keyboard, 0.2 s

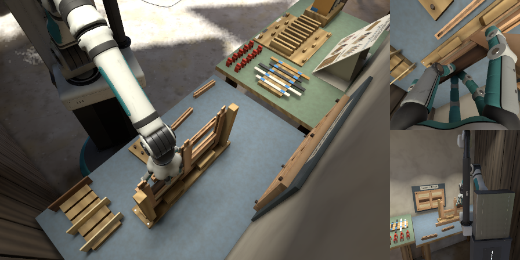R -60 737 283, 3 100 5, 74 1 -67, 7, tips 0 -12 148, 89 -29 145, 6 9 148, -8 9 148, -89 -29 145. Base. Camera 934, 4 85 53, 100 -5 0

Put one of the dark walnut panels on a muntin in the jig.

> r9 thumb 0 -2 0 middle 2 2 0 ring -2 2 0
